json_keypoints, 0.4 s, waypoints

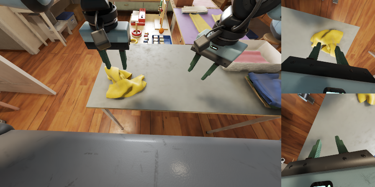R 454 -199 171, -1 -1 -100, 72 70 -1, 45. L 449 95 199, -1 -2 -100, 1 100 -2, 45. Base. Camera 202 3 427, 51 2 -86, 4 -100 0
{"right": {"points": [454.8, -198.5, 290.6, 430.7, -221.6, 170.9, 477.1, -176.6, 170.3]}, "left": {"points": [449.4, 97.1, 318.7, 449.2, 128.0, 198.2, 448.3, 62.6, 199.2]}, "base": [0.0, 0.0, 0.000]}

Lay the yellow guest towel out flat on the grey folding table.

{"right": {"points": [454.9, -198.1, 290.5, 431.3, -221.3, 170.7, 478.0, -176.5, 170.4]}, "left": {"points": [449.3, 95.8, 318.9, 449.2, 127.0, 198.5, 448.3, 61.6, 199.3]}, "base": [-4.7, 16.2, -0.001]}
